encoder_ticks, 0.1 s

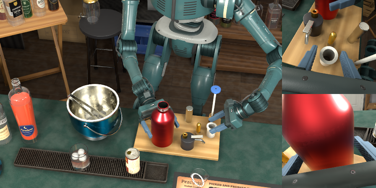R joints 26 -2 -35 75 -139 26 -29, 587 110 83, 66 71 -26, 73 -68 -1, 110. L joints 22 52 -21 85 -80 72 -70, 490 286 78, 23 -72 -65, -95 -31 0, 53. Torso joints 372. Base. Camera 1748 482 1467, -67 -27 -70, -36 93 -1
2348,2020,1650,2898,468,2346,1723,110,2301,2636,1808,3020,1138,2862,1254,53,372,0,0,2048

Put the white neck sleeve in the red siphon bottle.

2347,2020,1650,2898,467,2346,1723,104,2301,2637,1808,3020,1138,2862,1255,47,372,0,0,2048
